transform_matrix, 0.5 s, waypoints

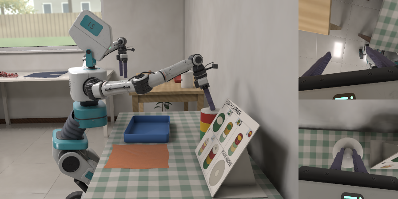R 615 -508 182, 31 -14 -94, -43 -90 0, 31. L 360 401 248, 0 0 -100, 0 -100 0, 128. Base. Camera -162 -1843 571, 30 93 -22, 95 -31 -3
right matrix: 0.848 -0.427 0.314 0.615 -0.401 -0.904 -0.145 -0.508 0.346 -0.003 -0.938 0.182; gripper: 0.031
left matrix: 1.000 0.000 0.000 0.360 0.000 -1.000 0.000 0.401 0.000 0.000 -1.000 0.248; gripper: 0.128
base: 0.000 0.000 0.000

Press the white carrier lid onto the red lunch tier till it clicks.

right matrix: 0.848 -0.426 0.314 0.615 -0.401 -0.905 -0.143 -0.507 0.345 -0.004 -0.939 0.186; gripper: 0.001
